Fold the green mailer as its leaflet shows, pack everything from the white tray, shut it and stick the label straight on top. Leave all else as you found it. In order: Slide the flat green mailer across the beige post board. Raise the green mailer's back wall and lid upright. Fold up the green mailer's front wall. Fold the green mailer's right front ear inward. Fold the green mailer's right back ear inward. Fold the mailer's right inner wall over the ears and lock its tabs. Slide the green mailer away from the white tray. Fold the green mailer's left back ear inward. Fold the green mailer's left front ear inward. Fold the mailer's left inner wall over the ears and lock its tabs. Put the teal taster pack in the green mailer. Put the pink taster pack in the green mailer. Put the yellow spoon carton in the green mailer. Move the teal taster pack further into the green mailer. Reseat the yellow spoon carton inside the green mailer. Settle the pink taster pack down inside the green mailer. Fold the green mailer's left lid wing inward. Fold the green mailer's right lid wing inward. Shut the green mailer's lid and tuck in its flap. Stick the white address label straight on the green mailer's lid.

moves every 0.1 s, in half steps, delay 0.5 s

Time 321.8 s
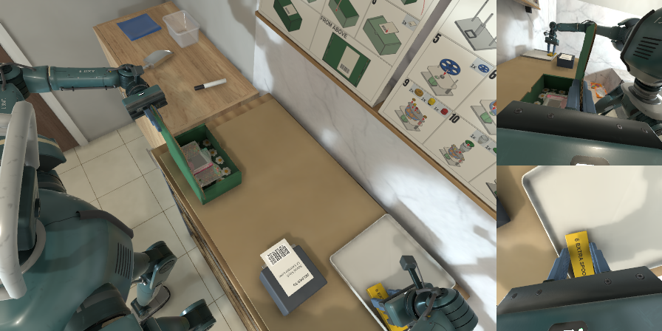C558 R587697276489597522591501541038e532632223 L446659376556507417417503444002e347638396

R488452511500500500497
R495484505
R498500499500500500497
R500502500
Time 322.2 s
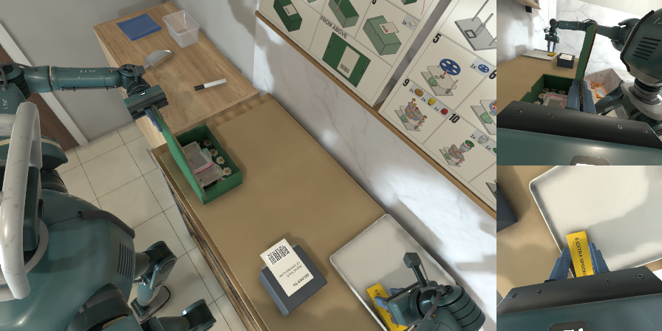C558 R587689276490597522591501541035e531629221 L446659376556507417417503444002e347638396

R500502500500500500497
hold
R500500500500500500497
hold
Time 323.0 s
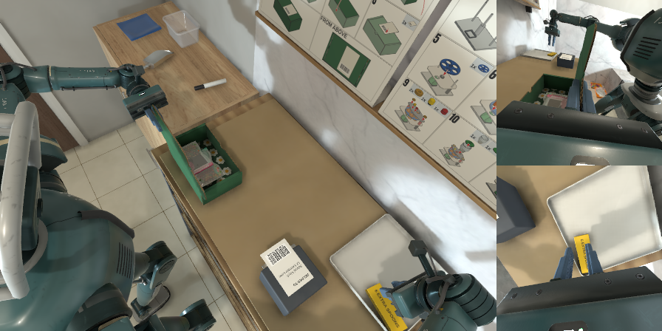C558 R585679278490597522591500541024e531625219 L446659376556507417417503444002e347638396

R500500500500500500497
hold
R500500500500500500497
hold
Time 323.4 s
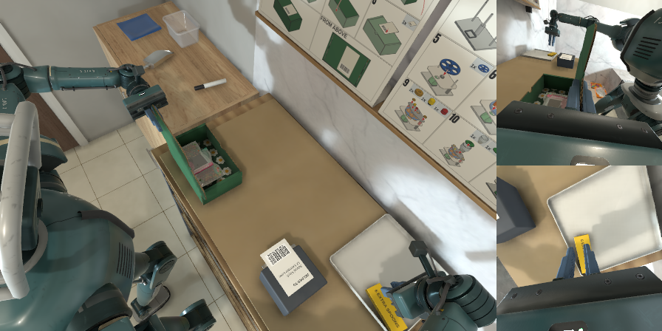C558 R585678278490597522591500541018e531625219 L446659376556507417417503444002e347638396

R500500500500500500497
hold
R502508501500500500512
R502522499
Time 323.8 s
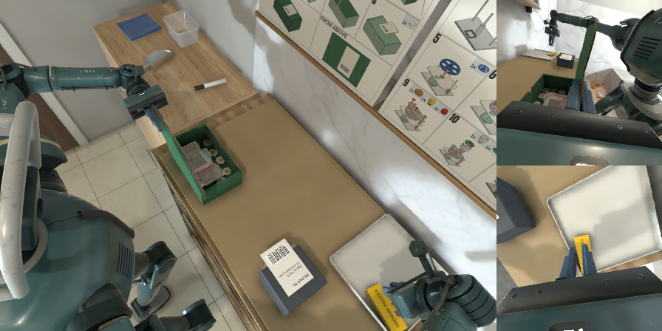C558 R585679278490597522591500541012e531625219 L446659376556507417417503444002e347638396

R505534497500500500525
R505536495
R505536497500500500519
R505536497
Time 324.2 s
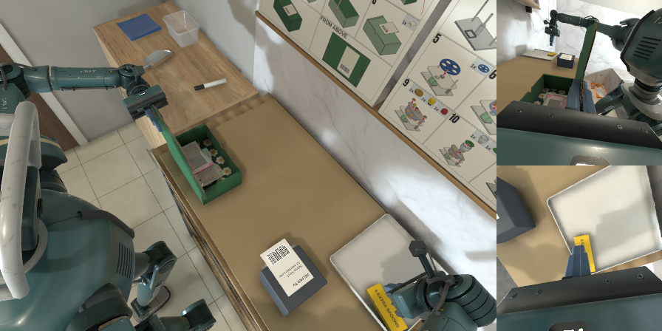C558 R585678278490597522591500541000e531625219 L446659376556507417417503444002e347638396

R505536497500500500515
R505534497
R504528499
R502514499
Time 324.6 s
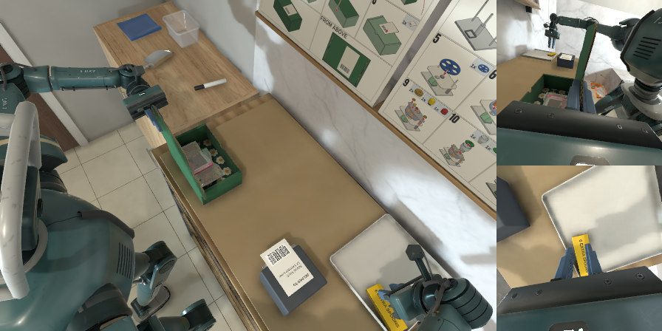C558 R586685277490597522591500541025e531627220 L446659376556507417417503444002e347638396

hold
hold
R500500500
hold
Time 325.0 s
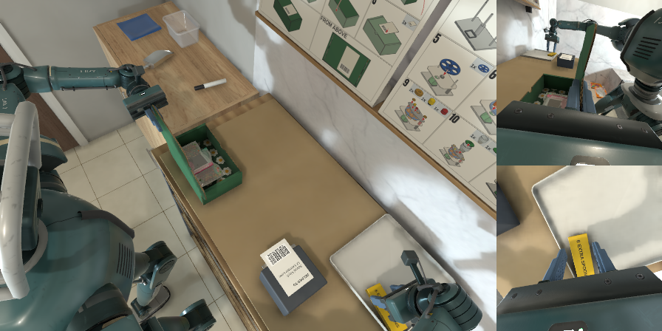C558 R586692277490597522591500541049e532630221 L446659376556507417417503444002e347638396

hold
R500512500
R502524501
R502528501
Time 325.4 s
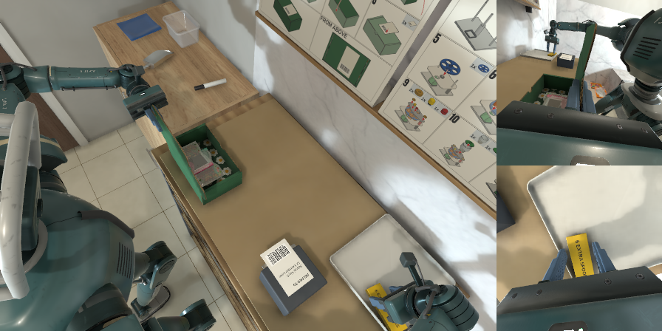C558 R587694277490597522591500541049e532631221 L446659376556507417417503444002e347638396

R500522500
R500512500
hold
R500500500
hold
